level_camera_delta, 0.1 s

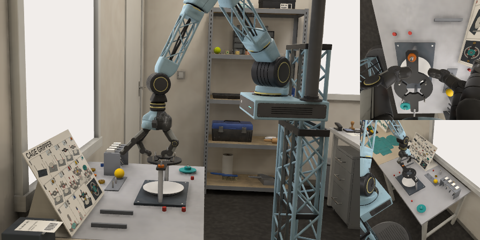R -81 386 1568, -1 100 -1, -99 -1 11, 36, tips 0 -31 157, 30 124 157, 0 28 160, -30 124 157. Base. Camera 574, 0 15 99, 100 -3 0

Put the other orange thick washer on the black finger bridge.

R456492546500515499501t500500500i500500500m500500500r500500500 B500500500
